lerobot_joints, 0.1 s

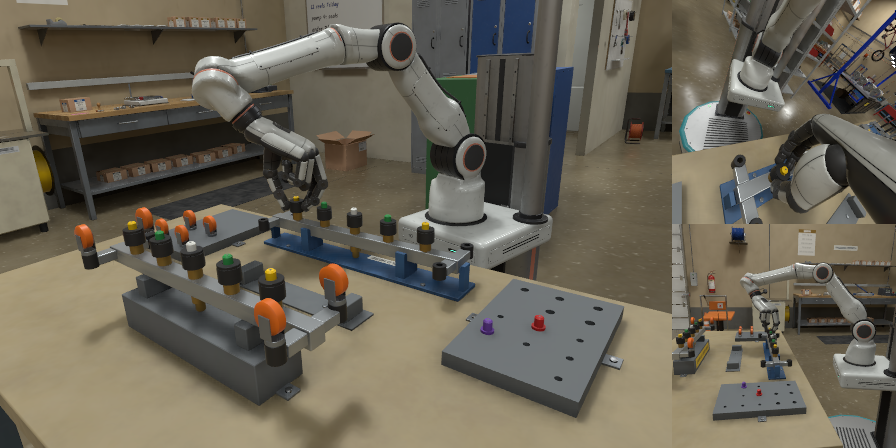R joints 9 33 70 -41 144 151, 562 -37 107, -2 -1 -100, -81 58 1, 23, tips 20 45 176, 33 90 177, 9 89 178, -14 61 80, -31 59 73. Torso joints 403. Base. Camera 1085 815 402, -56 -76 -33, -79 61 -5
{"j1.pos": 8.7, "j2.pos": 32.5, "j3.pos": 70.3, "j4.pos": -40.6, "j5.pos": 144.0, "j6.pos": 151.4, "grip.pos": 17, "thumb_x.pos": 20.3, "thumb_y.pos": 44.7, "thumb_z.pos": 176.4, "index_x.pos": 32.9, "index_y.pos": 89.9, "index_z.pos": 177.1, "middle_x.pos": 9.0, "middle_y.pos": 89.0, "middle_z.pos": 177.5, "ring_x.pos": -14.2, "ring_y.pos": 60.8, "ring_z.pos": 80.0, "little_x.pos": -31.4, "little_y.pos": 59.4, "little_z.pos": 72.5, "t1.pos": 403.5, "forward.pos": 0.0, "left.pos": 0.0, "turn_left.pos": 0.0}

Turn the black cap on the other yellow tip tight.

{"j1.pos": 9.7, "j2.pos": 31.7, "j3.pos": 71.6, "j4.pos": -36.5, "j5.pos": 140.9, "j6.pos": 155.8, "grip.pos": 6, "thumb_x.pos": 24.3, "thumb_y.pos": 61.5, "thumb_z.pos": 171.3, "index_x.pos": 31.9, "index_y.pos": 83.5, "index_z.pos": 175.2, "middle_x.pos": 9.0, "middle_y.pos": 82.7, "middle_z.pos": 175.5, "ring_x.pos": -14.4, "ring_y.pos": 61.1, "ring_z.pos": 80.3, "little_x.pos": -30.9, "little_y.pos": 59.4, "little_z.pos": 72.8, "t1.pos": 403.5, "forward.pos": -0.2, "left.pos": -0.3, "turn_left.pos": 0.0}
